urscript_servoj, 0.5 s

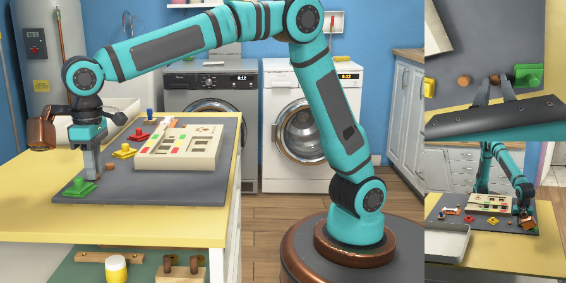R joints -26 21 84 0 75 29, 775 355 31, 0 0 -100, 4 100 0, 24. Camera 434 1238 385, 7 -95 -30, -100 -6 -3
servoj([-0.4614, 0.3632, 1.4738, -0.0001, 1.3020, 0.4994])
rq_move(199)

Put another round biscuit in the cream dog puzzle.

servoj([-0.4603, 0.3555, 1.4565, 0.0033, 1.3252, 0.4976])
rq_move(206)
